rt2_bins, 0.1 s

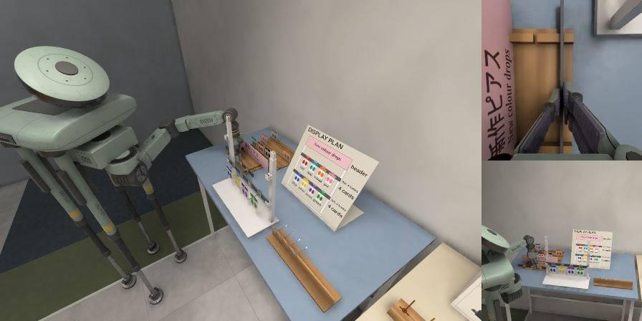R 565 406 30, 16 -13 -98, -65 -76 0, 4. Base. Camera 975 -492 747, -32 73 -60, 93 36 -7

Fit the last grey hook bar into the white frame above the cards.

0 128 128 133 128 128 128 255 128 128 128
